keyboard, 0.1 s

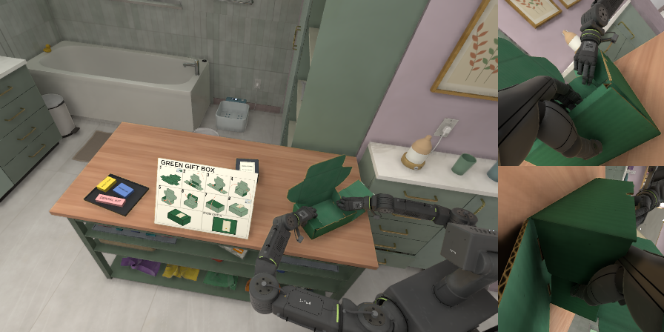R 522 1029 831, -35 57 74, -90 0 -43, 0, tips 12 36 104, 20 46 105, 5 45 105, -9 36 47, -18 35 42. L 346 1015 709, 35 88 32, -72 47 -51, 48, tips 13 -8 104, 18 -69 105, 3 -70 105, -11 -68 102, -22 -70 92. Base. Camera 1074, 5 70 71, 100 -8 0

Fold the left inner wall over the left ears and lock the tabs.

L> d1 f3 k2 j2 x10 thumb -1 -2 0 index 0 1 0 middle 0 2 0 ring 0 1 0 little -1 2 0
